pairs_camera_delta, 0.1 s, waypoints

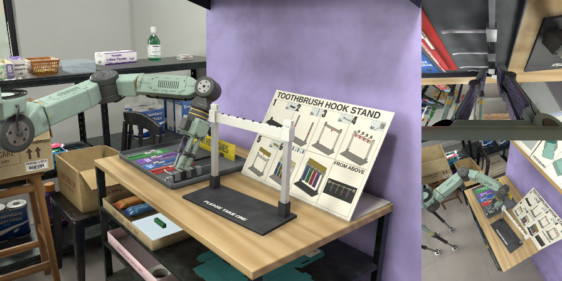R -92 70 1296, -34 94 -2, 59 20 -78, 22. Base. Camera 1350, 0 -96 -29

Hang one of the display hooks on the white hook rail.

position x=-3 y=+8 z=+0 rotation rx=-0.1 ry=+0.0 rz=+0.0 | base forward=+0 left=+0 turn_left=+0.0
